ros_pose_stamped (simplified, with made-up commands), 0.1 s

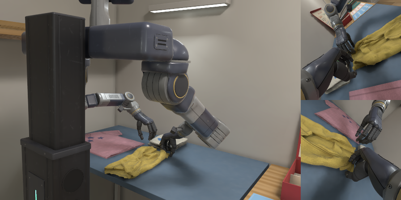R 557 90 21, 2 14 -99, 14 98 14, 34, tips 15 22 124, 21 71 125, 4 71 125, -12 72 122, -28 74 109. L 552 227 72, 2 -14 -99, -15 98 -14, 34, tips 15 -22 124, 21 -71 125, 4 -71 125, -12 -72 122, -28 -74 109. Base. Camera -479 -601 484, 78 61 -16, 62 -78 4
right_pose: {position: {x: 0.5571, y: 0.0895, z: 0.0212}, orientation: {x: 0.069, y: 0.995, z: 0.069, w: 0.006}}
right_gripper: {position: 0.0340}
right_thumb: {thumb_x: 0.0148, thumb_y: 0.0222, thumb_z: 0.1243}
right_index: {index_x: 0.0207, index_y: 0.0713, index_z: 0.1250}
right_middle: {middle_x: 0.0039, middle_y: 0.0711, middle_z: 0.1250}
right_ring: {ring_x: -0.0125, ring_y: 0.0720, ring_z: 0.1216}
right_little: {little_x: -0.0275, little_y: 0.0738, little_z: 0.1093}
left_pose: {position: {x: 0.5515, y: 0.2269, z: 0.0717}, orientation: {x: -0.076, y: 0.995, z: -0.069, w: 0.007}}
left_gripper: {position: 0.0338}
left_thumb: {thumb_x: 0.0148, thumb_y: -0.0223, thumb_z: 0.1244}
left_index: {index_x: 0.0214, index_y: -0.0710, index_z: 0.1251}
left_middle: {middle_x: 0.0038, middle_y: -0.0712, middle_z: 0.1251}
left_ring: {ring_x: -0.0125, ring_y: -0.0720, ring_z: 0.1216}
left_little: {little_x: -0.0276, little_y: -0.0740, little_z: 0.1092}
base: {forward: 0.0000, left: 0.0000, turn_left: 0.000}

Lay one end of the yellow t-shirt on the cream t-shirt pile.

right_pose: {position: {x: 0.5576, y: 0.0899, z: 0.0197}, orientation: {x: 0.069, y: 0.995, z: 0.069, w: 0.006}}
right_gripper: {position: 0.0339}
right_thumb: {thumb_x: 0.0150, thumb_y: 0.0221, thumb_z: 0.1242}
right_index: {index_x: 0.0207, index_y: 0.0714, index_z: 0.1250}
right_middle: {middle_x: 0.0039, middle_y: 0.0709, middle_z: 0.1250}
right_ring: {ring_x: -0.0125, ring_y: 0.0726, ring_z: 0.1216}
right_little: {little_x: -0.0274, little_y: 0.0745, little_z: 0.1093}
left_pose: {position: {x: 0.5515, y: 0.2269, z: 0.0718}, orientation: {x: -0.076, y: 0.995, z: -0.069, w: 0.007}}
left_gripper: {position: 0.0339}
left_thumb: {thumb_x: 0.0147, thumb_y: -0.0223, thumb_z: 0.1244}
left_index: {index_x: 0.0215, index_y: -0.0709, index_z: 0.1251}
left_middle: {middle_x: 0.0037, middle_y: -0.0712, middle_z: 0.1252}
left_ring: {ring_x: -0.0125, ring_y: -0.0719, ring_z: 0.1216}
left_little: {little_x: -0.0276, little_y: -0.0738, little_z: 0.1092}
